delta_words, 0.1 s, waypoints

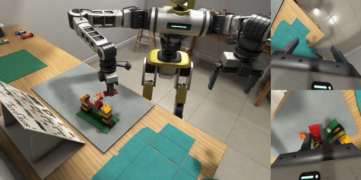R -100 545 609, 0 100 0, 39 0 -92, 31. L 334 375 453, 0 100 0, 99 0 -13, 110. Base. Camera 661, 2 66 75, 100 -3 0

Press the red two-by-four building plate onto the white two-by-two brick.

R left 15 up 41 near 18 cw 15 close 10 L right 0 B500500500
